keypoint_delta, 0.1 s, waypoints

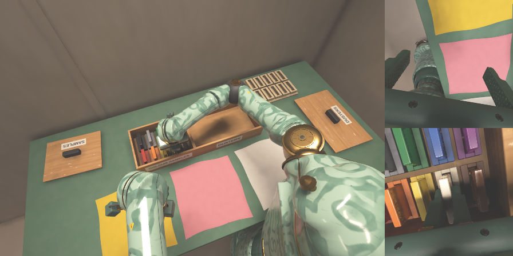R -112 808 437, -8 97 24, 94 0 33, 12. L -108 614 120, 0 100 0, 9 0 100, 110. Base. Camera 870, -3 84 54, 100 4 0

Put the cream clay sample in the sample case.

R501508500503500500494500498 L500500500500500500500500500 B500500500
